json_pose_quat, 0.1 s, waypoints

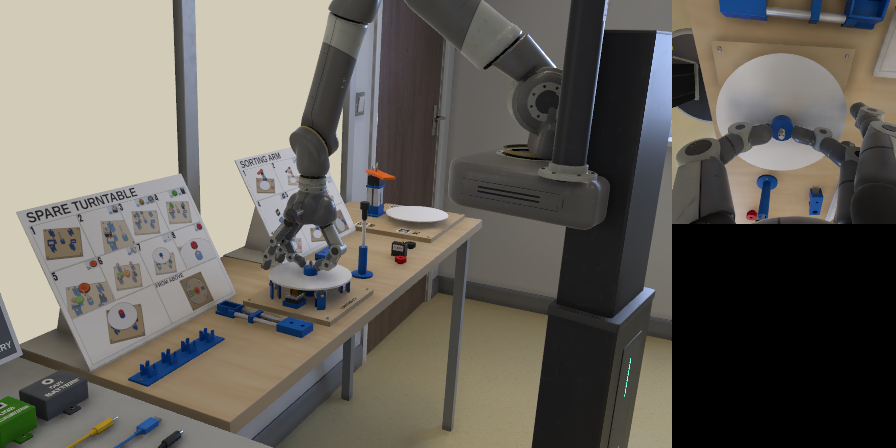R 483 167 879, 1 1 -100, 98 21 1, 23, tips 0 -27 159, 30 95 176, 0 20 161, -30 96 176. Base. Camera -430 1189 1356, 61 -75 -27, -77 -64 3
{"arm": {"position": [0.483, 0.167, 0.879], "rotation": [0.002, 0.628, 0.778, 0.008], "gripper": 0.023, "thumb": [0.000, -0.027, 0.159], "index": [0.030, 0.095, 0.176], "middle": [0.000, 0.020, 0.161], "ring": [-0.030, 0.096, 0.176]}, "base": [0.000, 0.000, 0.000]}

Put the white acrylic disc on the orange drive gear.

{"arm": {"rotation": [0.001, 0.627, 0.779, 0.000], "gripper": 0.036, "thumb": [0.000, -0.032, 0.159], "index": [0.030, 0.105, 0.170], "middle": [0.000, 0.028, 0.161], "ring": [-0.030, 0.105, 0.170]}, "base": [0.000, 0.000, 0.001]}
